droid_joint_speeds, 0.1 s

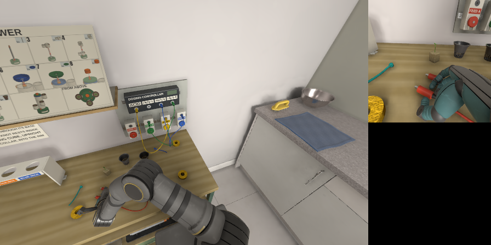R joints -41 61 20 93 58 -46 14, 436 431 2, 27 60 -75, 91 -41 0, 12, tips 14 22 91, 14 57 91, 5 36 62. Torso joints 582. Base. Head -20 40. Camera 20 131 744, 72 -26 -64, -34 -94 0

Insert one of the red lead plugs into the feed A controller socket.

[0.00, 0.00, 0.00, -0.01, 0.00, 0.00, -0.01, 0.84, 0.000, 0.000, 0.000, 0.000, 0.000, 0.000, 0.000, 0.000, 0.000, 0.000, 0.000, 0.000, 0.00, 0.00, 0.00]
